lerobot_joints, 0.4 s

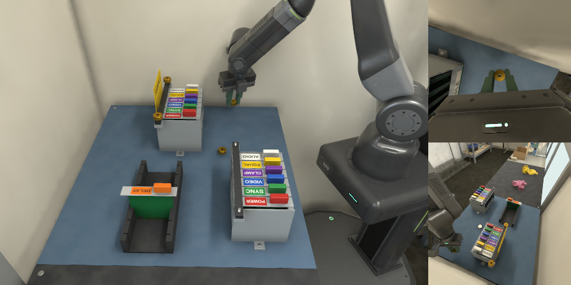R joints 41 39 101 -16 33 58, 353 -384 58, 1 -20 -98, -100 -6 0, 22. Torso joints 427. Camera 713 471 650, -25 -72 -64, -95 32 1
{"j1.pos": 41.2, "j2.pos": 39.0, "j3.pos": 100.6, "j4.pos": -15.7, "j5.pos": 33.0, "j6.pos": 58.1, "grip.pos": 20, "t1.pos": 426.5}

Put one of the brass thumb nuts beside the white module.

{"j1.pos": 41.5, "j2.pos": 29.7, "j3.pos": 96.6, "j4.pos": -10.4, "j5.pos": 44.8, "j6.pos": 44.8, "grip.pos": 0, "t1.pos": 426.5}
